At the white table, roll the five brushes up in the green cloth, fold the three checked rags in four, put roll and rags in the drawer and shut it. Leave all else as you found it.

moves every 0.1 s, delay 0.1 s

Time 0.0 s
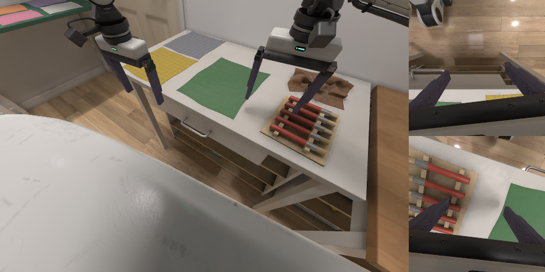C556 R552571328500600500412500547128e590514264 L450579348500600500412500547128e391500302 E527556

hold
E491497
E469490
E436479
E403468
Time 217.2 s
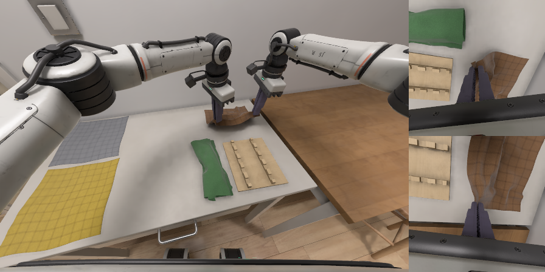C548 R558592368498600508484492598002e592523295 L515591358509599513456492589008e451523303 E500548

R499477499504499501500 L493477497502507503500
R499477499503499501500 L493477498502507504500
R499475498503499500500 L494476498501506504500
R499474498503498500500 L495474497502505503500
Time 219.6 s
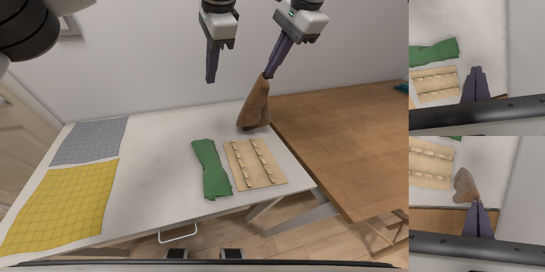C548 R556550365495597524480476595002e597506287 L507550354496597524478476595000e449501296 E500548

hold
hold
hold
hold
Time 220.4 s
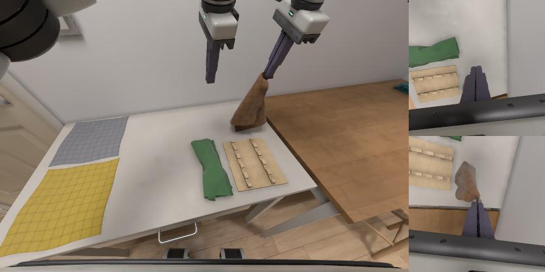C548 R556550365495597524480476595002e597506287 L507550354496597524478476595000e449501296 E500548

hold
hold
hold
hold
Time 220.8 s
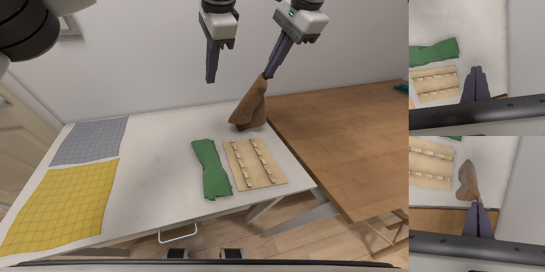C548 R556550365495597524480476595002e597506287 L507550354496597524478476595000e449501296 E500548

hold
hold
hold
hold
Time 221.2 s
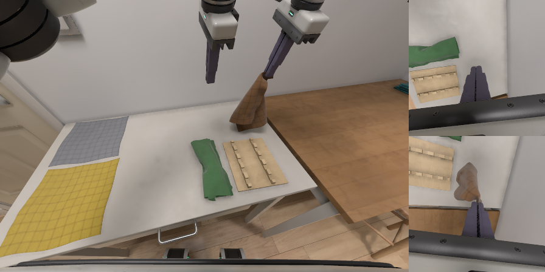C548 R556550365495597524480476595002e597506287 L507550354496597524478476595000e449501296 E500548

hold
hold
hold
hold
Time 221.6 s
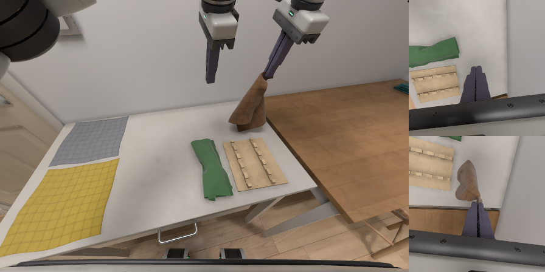C548 R556550365495597524480476595002e597506287 L507550354496597524478476595000e449501296 E500548

hold
hold
hold
hold
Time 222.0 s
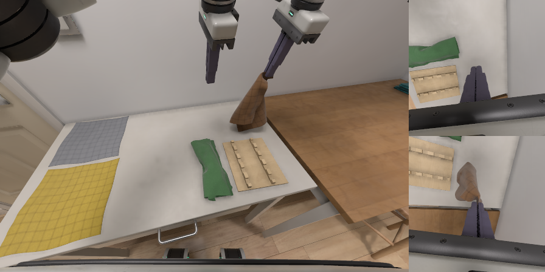C548 R556550365495597524480476595002e597506287 L507550354496597524478476595000e449501296 E500548

hold
hold
hold
hold
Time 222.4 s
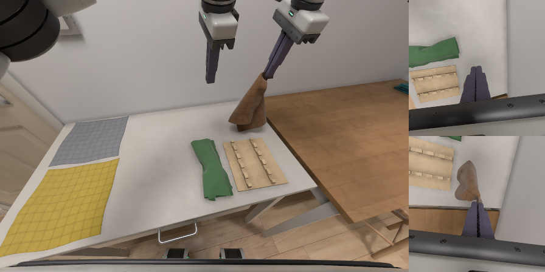C548 R556550365495597524480476595002e597506287 L507550354496597524478476595000e449501296 E500548

hold
hold
hold
hold
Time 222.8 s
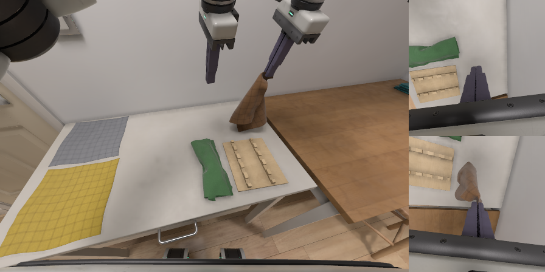C548 R556550365495597524480476595002e597506287 L507550354496597524478476595000e449501296 E500548

hold
hold
hold
hold
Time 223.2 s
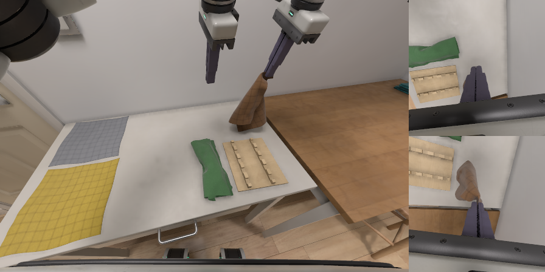C548 R556550365495597524480476595002e597506287 L507550354496597524478476595000e449501296 E500548

hold
hold
hold
hold
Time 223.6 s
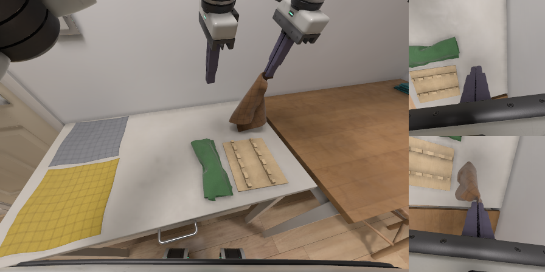C548 R556550365495597524480476595002e597506287 L507550354496597524478476595000e449501296 E500548

hold
hold
hold
hold
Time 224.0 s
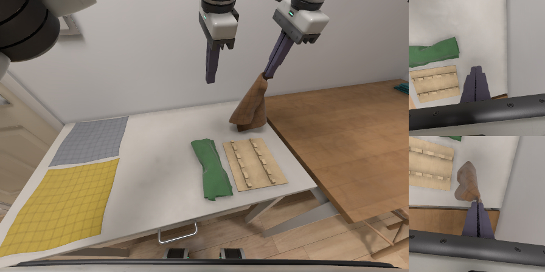C548 R556550365495597524480476595002e597506287 L507550354496597524478476595000e449501296 E500548

hold
L499500500500500500540
R499499500 L498500500
R497499500 L495501499
R494498501501500500500 L491501497
R490496501 L484502496499500500500
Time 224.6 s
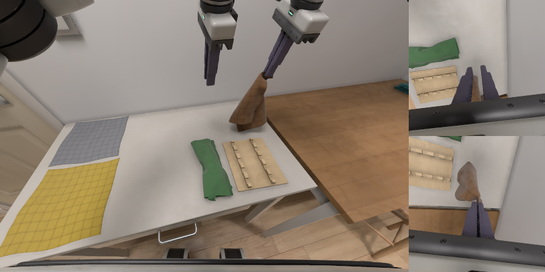C548 R555550365495597524480476595002e596506287 L505550353496597524478476595030e447501296 E500548

R486494501501500500500 L478503494
R483493502502500501500 L473504493499500500500
R482492502 L470504492
R481492502502500501500 L469504492498500500500e468500496
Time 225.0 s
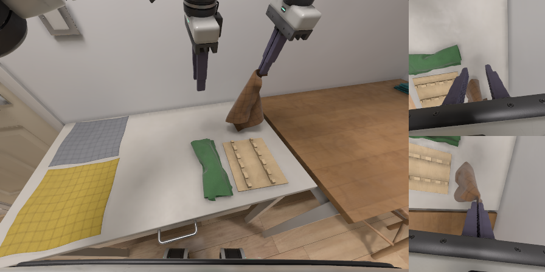C548 R549547365495597526480474594002e593504288 L496551351496597523478477595040e437501297 E500548

R480492502502500500500 L468504492e468500494
R481492503502500500500 L468504492498500500500e469502494
R481491502502500501500 L468504492e470503493
R481492502502499501500 L468504492498501500500e471504492
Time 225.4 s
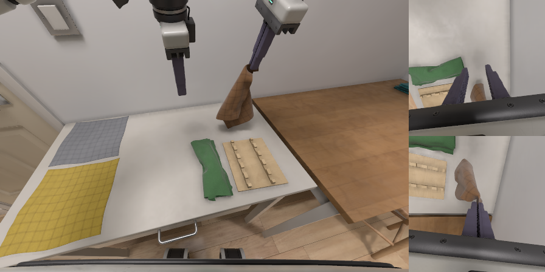C548 R541544366495596528480472594002e587502290 L482553348496598521478478595040e422502295 E500548

R481492502502499500500 L468504491
R480492502502500500500 L468504492498500500500
R480492502502500501500 L468504492
R480493502502500501500 L468505491498500501500
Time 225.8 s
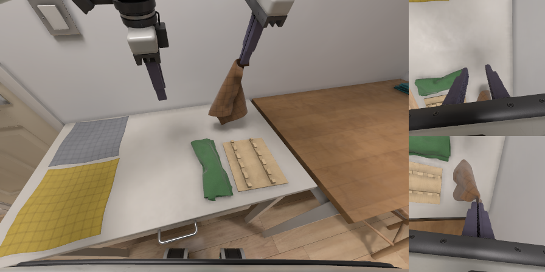C548 R532540367494595530480469593002e581500291 L468555344497598519479480596040e409504291 E500548

R480493501502500500500 L468505491
R478494499502500500500 L469506491498500500500e475505485
R477495497 L469507490e477505485
R475496495501500501500 L470508489497500500500e478507485
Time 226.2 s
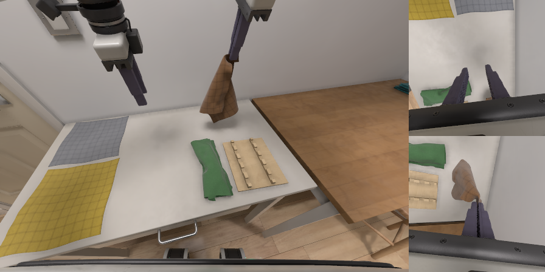C548 R523537368493594533480466592002e574499292 L454557341497598517479482596040e397507285 E500548

R473498493 L470509488497500500500
R472499492501500500500 L471509487497500499500
R472499492501500500500 L471510487497500499500
R472499492 L471510487497500500500
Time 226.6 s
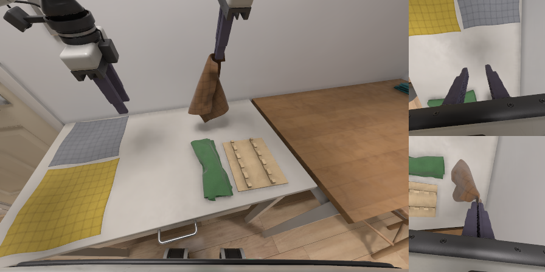C548 R510536365493594534480465592002e565497292 L439561335498599513479487597040e385512276 E500548

R472500492 L471510487497500500500
R471500491501500500500 L471510488497500500500
R471499491 L471510488496500500500
R472499491501500501500 L471511487496500500500
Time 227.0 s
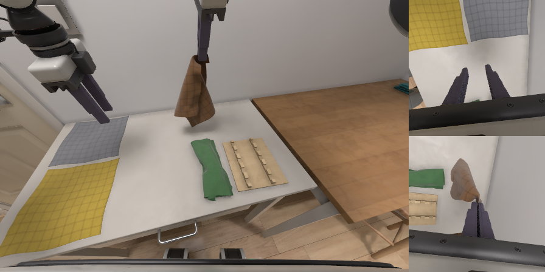C548 R497536361493593535480464591002e556496292 L426566330498600509479491597040e377517269 E500548

R472500491 L471511487497500499500e486508480
R472500491 L472510487497500499500e487508480
R472499490501499500500 L472509487497500500500e489508482
R475499489 L474510488497500500500e491508484
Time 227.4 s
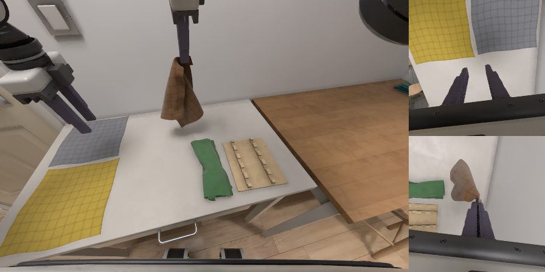C548 R486536358492593535481464591002e549496291 L415570325500600504479496598040e373520262 E500548

R479499488500500500500 L478509489e492507484
R484500485499500500500 L484508489498499500500
R490500481498500500500 L489506490
R495500477496500499500 L495505491
